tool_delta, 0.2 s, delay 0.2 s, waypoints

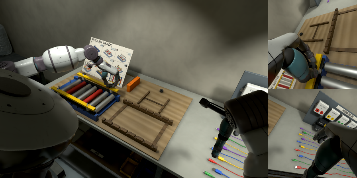R 341 475 376, 0 100 0, 72 0 70, 119, tips 21 -14 152, 30 130 154, 6 130 155. L -116 666 950, 0 100 -1, -99 0 -12, 18, tips 22 -38 153, 30 -77 154, 6 -76 154. Base. Camera 795, 3 59 81, 100 -6 0

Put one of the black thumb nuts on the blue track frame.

R500500500t500500500 L500502502500501541486t501500500i501500500m500501500 B500500500
